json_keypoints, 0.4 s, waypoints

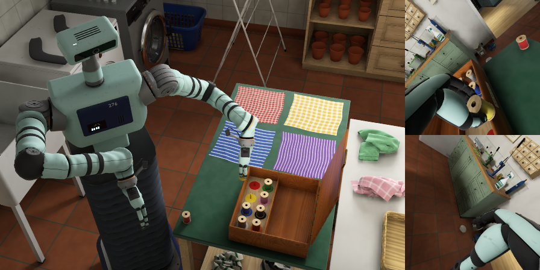R 404 5 270, 0 0 -100, 100 0 0, 81, tips 13 -10 103, 18 89 104, 3 90 105. L 285 452 145, -1 0 -100, -89 45 0, 24, tips 13 -21 104, 18 -59 105, 3 -56 105. Base. Camera 1386 -110 1550, -68 25 -69, 39 92 -5
{"right": {"points": [404.6, 4.9, 390.2, 354.1, 4.6, 270.2, 454.7, 4.8, 270.1], "thumb": [12.6, -10.4, 103.3], "index": [17.8, 89.0, 104.3], "middle": [3.4, 89.6, 105.3]}, "left": {"points": [285.2, 452.3, 265.0, 264.7, 462.2, 145.1, 304.4, 442.1, 144.9], "thumb": [12.9, -20.5, 104.5], "index": [17.9, -58.8, 105.4], "middle": [3.1, -56.4, 105.1]}, "base": [0.0, 0.0, 0.000]}

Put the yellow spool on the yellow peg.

{"right": {"points": [404.4, 4.7, 390.1, 353.9, 4.5, 270.2, 454.5, 4.7, 270.0]}, "left": {"points": [330.3, 458.3, 258.9, 317.7, 464.9, 138.8, 343.8, 450.9, 139.0], "thumb": [13.7, -30.7, 102.4], "index": [16.9, -51.8, 103.4], "middle": [3.3, -52.5, 103.8]}}
